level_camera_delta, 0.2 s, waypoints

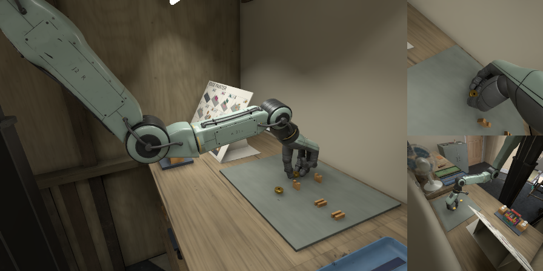R 283 418 681, 0 100 0, 90 0 45, 20, tips 20 35 149, 31 74 150, 8 74 151, -13 48 80. Base. Camera 1277, -2 37 93, 100 7 0

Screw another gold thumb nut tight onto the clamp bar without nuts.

R500501500500500500499t499500500i500495500m500500500r500500500 B500500500
